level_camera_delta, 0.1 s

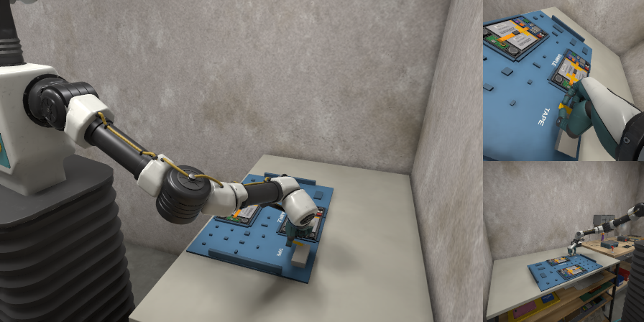R 152 649 848, -11 99 4, 36 0 93, 1, tips 17 34 106, 18 57 108, 6 44 71, -10 40 64, -21 39 57. Base. Camera 682, 0 40 91, 100 0 0

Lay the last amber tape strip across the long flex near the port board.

R475496527500500500499t500502499i500498499m500500500r500500500l501500500 B500500500
